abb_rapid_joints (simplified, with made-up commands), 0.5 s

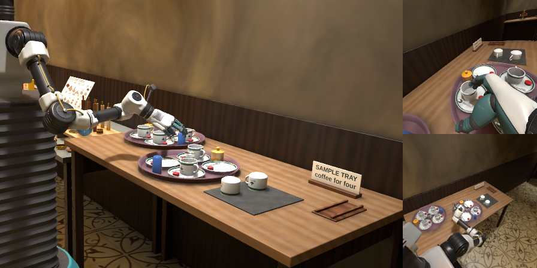R joints -4 40 102 -5 -58 118, 492 -503 920, 70 10 -70, 14 -99 0, 88, tips 15 -5 124, 23 98 125, 6 98 125, -10 40 66, -22 39 60. Torso joints 369. Base. Camera -704 -1878 1320, 68 70 -22, 72 -69 5
MoveAbsJ [-3.9,40.3,102.3,-5.1,-58.2,117.6], v10, fine, tool0;
g_MoveTo 88.1;
Set_thumb [15.1,-4.8,124.3];
Set_index [23.2,98.4,125.3];
Set_middle [6.5,98.2,125.1];
Set_ring [-9.9,39.9,66.1];
Set_little [-21.7,39.1,59.8];
Set_torso [368.5];
Set_base [0.0,0.0,0.0];

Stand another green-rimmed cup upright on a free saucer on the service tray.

MoveAbsJ [-4.0,40.6,101.9,-4.8,-57.8,117.8], v40, fine, tool0;
Set_thumb [15.5,-4.9,124.3];
Set_middle [6.4,98.4,125.1];
Set_ring [-9.9,40.0,66.2];
Set_little [-21.5,39.1,59.8];
Set_base [-5.9,-16.9,0.0];
